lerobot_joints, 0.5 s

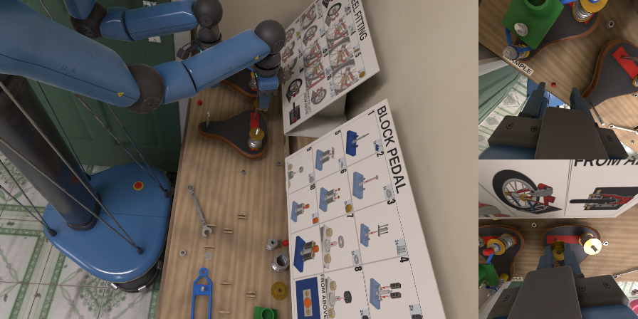R joints -35 34 66 -2 -94 25, 556 101 152, 10 2 -99, 17 -99 0, 24. L joints -2 -7 117 0 -106 32, 399 201 125, 7 0 -100, 50 -87 4, 51. Torso joints 815. Base. Camera 432 -544 865, 7 52 -85, 99 3 11
{"right_j1.pos": -34.6, "right_j2.pos": 33.6, "right_j3.pos": 66.2, "right_j4.pos": -2.4, "right_j5.pos": -94.2, "right_j6.pos": 24.6, "right_grip.pos": 25, "left_j1.pos": -2.4, "left_j2.pos": -7.1, "left_j3.pos": 117.0, "left_j4.pos": 0.2, "left_j5.pos": -105.9, "left_j6.pos": 32.3, "left_grip.pos": 54, "t1.pos": 815.3, "forward.pos": 0.0, "left.pos": 0.0, "turn_left.pos": 0.0}

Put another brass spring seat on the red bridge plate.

{"right_j1.pos": -36.2, "right_j2.pos": 33.9, "right_j3.pos": 64.1, "right_j4.pos": -2.5, "right_j5.pos": -92.5, "right_j6.pos": 26.2, "right_grip.pos": 15, "left_j1.pos": -2.5, "left_j2.pos": -7.3, "left_j3.pos": 117.0, "left_j4.pos": 0.2, "left_j5.pos": -105.8, "left_j6.pos": 32.4, "left_grip.pos": 54, "t1.pos": 815.3, "forward.pos": -0.1, "left.pos": -0.1, "turn_left.pos": 0.0}
